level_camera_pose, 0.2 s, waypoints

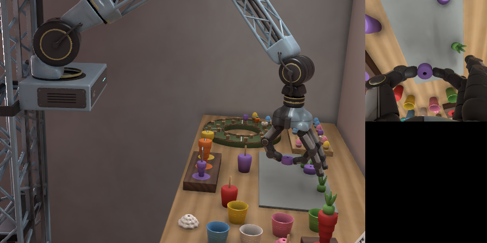R 336 535 1378, 1 100 0, 90 -1 -43, 31, tips 0 -31 158, 30 101 174, 0 23 160, -30 100 174. Base. Camera 636, 1 29 96, 100 -3 0
R584634594501600500590499457031t500500500i500500500m500500500r500500500 B500500500

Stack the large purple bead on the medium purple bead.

R569628596500600500596500472016t500505499i500496501m500491497r500497502
